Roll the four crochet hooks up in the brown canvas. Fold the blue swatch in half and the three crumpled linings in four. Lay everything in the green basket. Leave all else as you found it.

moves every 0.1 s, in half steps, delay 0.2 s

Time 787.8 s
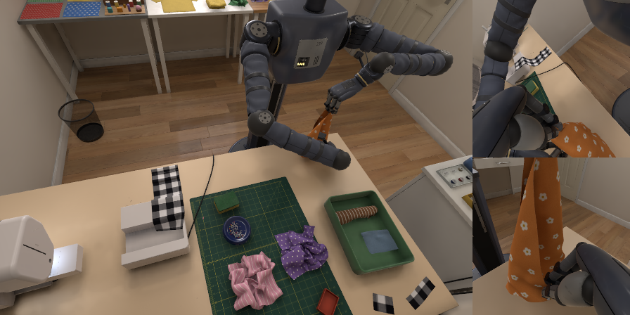C554 R606702405465586536572500570000t513539626i521551626m502553626r488543620l472549609e535644389 L610654427501600500598499521000t512455624i523452625m504448627r488453622l473451609e708616455

hold
hold
hold
hold
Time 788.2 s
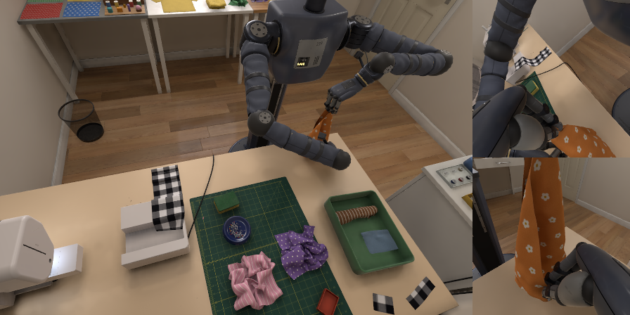C554 R606702405465587536571500570000t511541625i521551626m502554627r488543620l472549609e535644389 L610654427501600500598499521000t512455624i523452625m504448627r488453622l473451609e708616455

hold
hold
hold
Rt510533483
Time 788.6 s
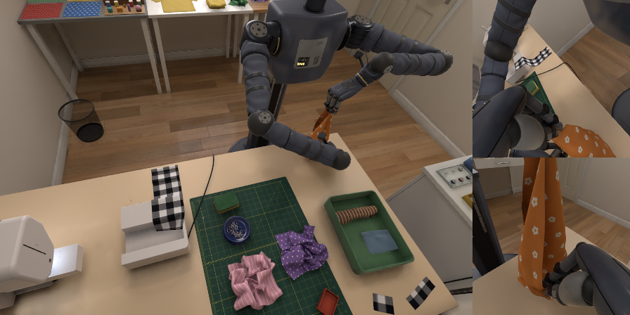C554 R606702405465586536572500570000t509547623i521546624m501556628r488543620l472549609e535644389 L610654427501600500598499521000t512455624i523452625m504448627r488453622l473451609e708616455

Rm504484492
hold
hold
R501494497497502499500
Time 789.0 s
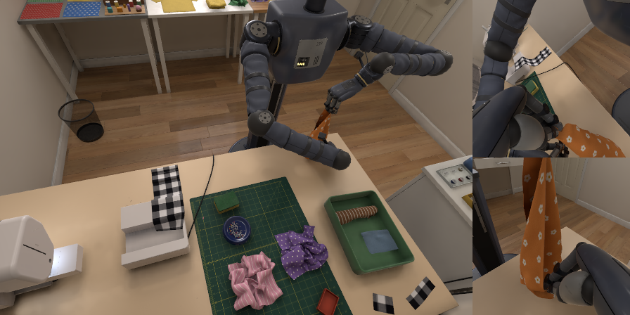C554 R606702405465586536572500570000t509549623i521546624m504557628r488543620l472549609e535644389 L610654427501600500598499521000t512455624i523452625m504448627r488453622l473451609e708616455

R503488494497504499500
R507480487496506497500
R510472484494508497500
R512462480493512495500
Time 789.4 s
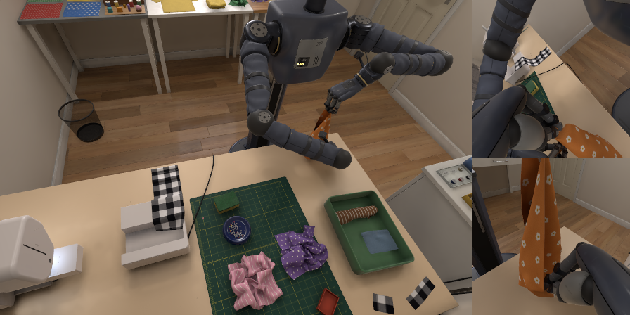C554 R607700403467587535573501568000t509549623i521546624m504557628r488543620l472549609e534642389 L610654427501600500598499521000t512455624i523452625m504448627r488453622l473451609e708616455

R513456477493514495500
R513454477491514496500
R515454476490514494500
R515456476490514494500e487468489
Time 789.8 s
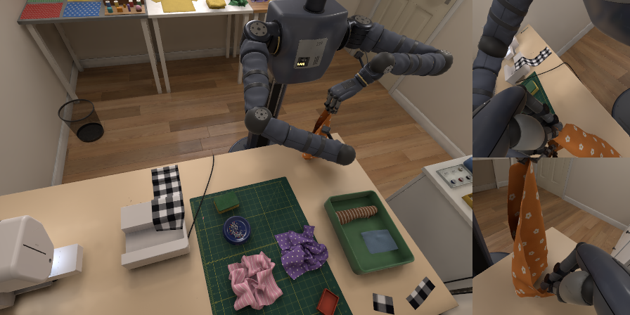C554 R610691399473590533579502561000t509549623i521546624m504557628r488543620l472549609e531638387 L610654427501600500598499521000t512455624i523452625m504448627r488453622l473451609e708616455

R515456476491512496500t510532483i497482491m500482491
R514454475491514496500
R515454476492514493500 L500498500
R513456477492514493500t512531483m506482491
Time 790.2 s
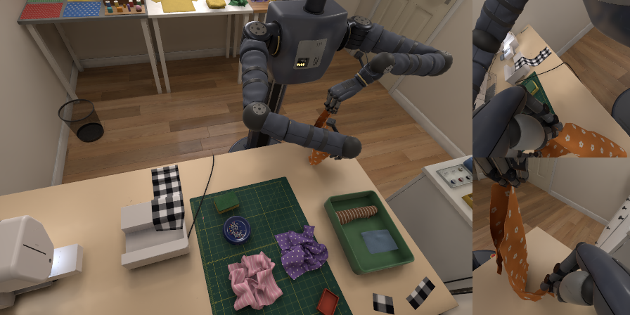C554 R613682393479594528585503552000t507551622i521542623m499557628r488543620l472549609e529631385 L610654427501600500598499521000t512455624i523452625m504448627r488453622l473451609e708616455

R515456476491514496500
R515456476491514496500m504481491
R515454476491514496500t509531483
R515456476491514496500e495468496
